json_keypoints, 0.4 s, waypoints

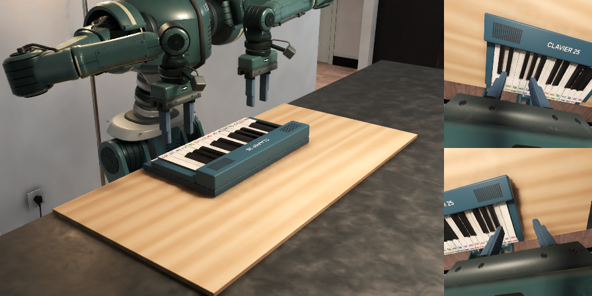R 345 -304 144, 0 0 -100, -1 -100 0, 60. L 345 0 144, 0 0 -100, -1 -100 0, 47. Base. Camera 1120 -1115 587, -57 72 -40, 78 62 -1
{"right": {"points": [344.7, -304.3, 264.4, 345.0, -264.0, 144.4, 344.4, -344.3, 144.3]}, "left": {"points": [345.1, 0.0, 263.6, 344.8, -33.6, 143.7, 345.4, 33.3, 143.6]}, "base": [0.0, 0.0, 0.000]}

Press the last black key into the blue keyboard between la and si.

{"right": {"points": [344.8, -305.6, 263.8, 345.1, -265.2, 143.9, 344.5, -345.5, 143.8]}, "left": {"points": [345.4, 6.7, 264.6, 344.9, -32.9, 144.4, 345.6, 47.5, 144.8]}, "base": [0.1, -0.1, 0.000]}
